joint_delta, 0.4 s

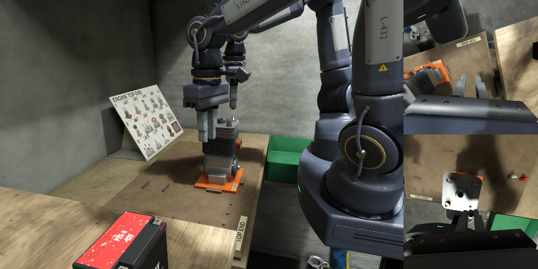R joints -46 20 -22 101 -11 69 -166, 397 -85 1073, 0 0 -100, 27 -96 0, 13. L joints -36 15 -28 105 -14 65 -6, 405 189 1051, 0 0 -100, 37 93 0, 21. Torso joints 529. Base. Camera 242 742 1242, 29 -91 -31, -95 -30 -1

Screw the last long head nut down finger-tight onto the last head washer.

R505505502519501478504487 L500500500501500500501500 B500500500
